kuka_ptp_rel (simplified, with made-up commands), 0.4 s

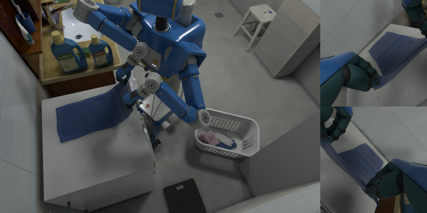R joints 122 33 -85 130 -94 95 -40, 370 37 1000, 6 -2 -100, 95 -32 6, 0, tips 16 41 125, 21 51 126, 4 49 125. L joints 33 60 -5 140 69 -94 35, 444 185 999, 5 -3 -100, -89 44 -6, 0, tips 17 -48 123, 22 -56 125, 4 -52 124. Torso joints 527. Base. Camera 738 655 1909, -38 -34 -86, -72 70 4

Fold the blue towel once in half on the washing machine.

R: PTP_REL {A1 0.18, A2 0.25, A3 0.34, A4 -0.21, A5 0.35, A6 0.15, A7 -0.45}
L: PTP_REL {A1 0.41, A2 0.13, A3 0.21, A4 0.00, A5 0.16, A6 -0.12, A7 0.08}
L: GRIP(0.3)
